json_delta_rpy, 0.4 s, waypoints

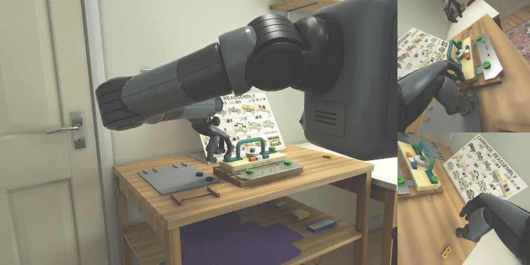R 687 -274 125, 0 0 -100, 70 71 0, 29, tips 17 24 124, 26 69 125, 6 70 124, -13 40 66. L 555 172 76, 0 0 -100, -58 81 0, 20, tips 17 -21 108, 26 -72 109, 6 -44 75, -13 -40 67. Base. Camera -394 467 356, 96 -23 -18, -24 -97 -4

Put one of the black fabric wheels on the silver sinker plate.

{"right": {"position": {"x": -0.2, "y": -0.1, "z": -0.2}, "thumb": {"thumb_x": -0.4, "thumb_y": -0.4, "thumb_z": 0.0}, "index": {"index_x": 0.1, "index_y": 0.4, "index_z": 0.0}, "middle": {"middle_x": 0.0, "middle_y": 0.6, "middle_z": 0.3}, "ring": {"ring_x": 0.0, "ring_y": 0.0, "ring_z": 0.1}}, "left": {"position": {"x": 9.7, "y": 21.6, "z": -6.2}, "rotation": {"roll": -0.3, "pitch": -0.1, "yaw": 25.2}, "thumb": {"thumb_x": 0.0, "thumb_y": 0.2, "thumb_z": 0.1}, "index": {"index_x": -0.1, "index_y": 0.1, "index_z": 0.1}, "middle": {"middle_x": 0.0, "middle_y": 0.0, "middle_z": 0.1}, "ring": {"ring_x": 0.0, "ring_y": 0.0, "ring_z": 0.1}}}
